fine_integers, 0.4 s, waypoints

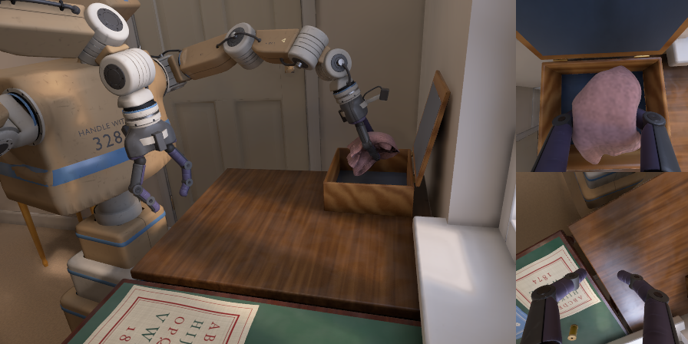R 359 -172 150, 7 6 -100, 36 93 8, 46, tips 0 -31 146, 0 31 146. L 667 237 107, 42 5 -90, 12 -99 0, 6, tips 0 19 144, 0 -3 140. Base. Camera 816 -663 457, -43 81 -39, 90 43 -10
35880,-17203,14982,5643,30330,1141,4584,0,-3140,14625,0,3104,14619,66661,23661,10731,-30351,-1845,-6786,589,0,1923,14432,0,-326,14001,0,0,0

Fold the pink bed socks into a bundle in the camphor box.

35891,-17194,14978,5643,30334,1133,4556,0,-3118,14621,0,3097,14625,65804,23540,5159,-30504,-1819,-6229,0,0,-1012,12891,0,2663,11988,9,0,-1
